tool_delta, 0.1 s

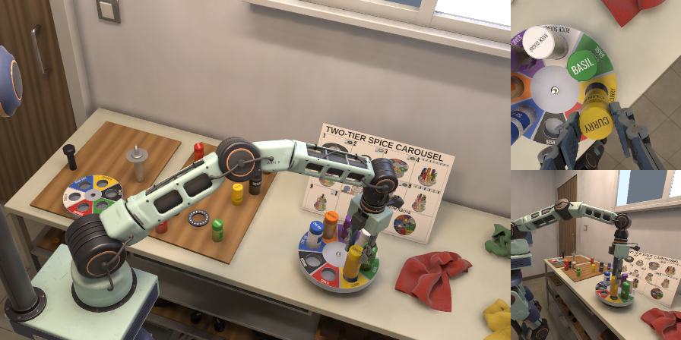R 351 1122 895, -1 100 -1, 62 0 -79, 39. Base. Camera 1302, 4 68 73, 100 -6 0

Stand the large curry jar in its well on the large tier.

R503502507500501501492 B500500500
